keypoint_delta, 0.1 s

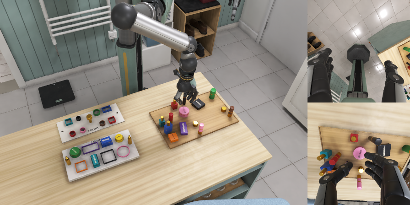R 154 1004 912, 2 100 0, 82 -1 58, 29, tips 0 -24 144, 23 23 147, 0 23 146, -23 23 147. L 442 807 1397, 0 100 0, -23 0 -97, 126, tips 0 76 145, 23 -74 147, 0 -74 147, -23 -74 147. Base. Camera 1122, 0 75 66, 100 0 0

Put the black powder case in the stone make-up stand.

R542503528495500496501501503t500500500i500500500m500500500r500500500 L500500500500500500500500500 B500500500
